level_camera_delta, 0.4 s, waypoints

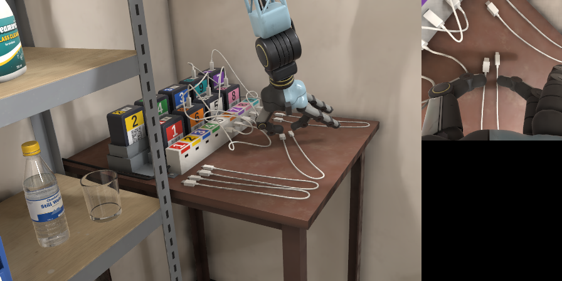R 171 449 1146, 12 89 43, 99 -14 1, 19, tips 0 -22 158, 30 123 158, 0 20 160, -30 125 157. Base. Camera 484, -3 37 93, 100 9 0

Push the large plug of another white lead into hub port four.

R489526509500503500499t500500500i500503497m500501500r500500500 B500500500
